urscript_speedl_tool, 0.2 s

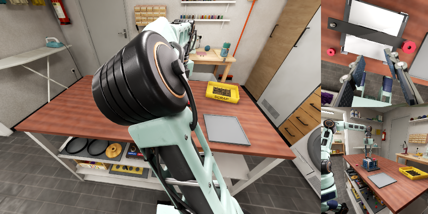R 77 341 471, 0 100 1, 91 0 41, 47. Base. Head 6 40. Camera 521, 0 64 77, 100 0 0

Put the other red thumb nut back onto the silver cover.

speedl(in_tool([0.021, -0.240, -0.001, 0.01, -0.03, -1.84]), a=5)
rq_move(168)
set_base([0.000, 0.000, 0.00])
set_head([0.00, 0.00])
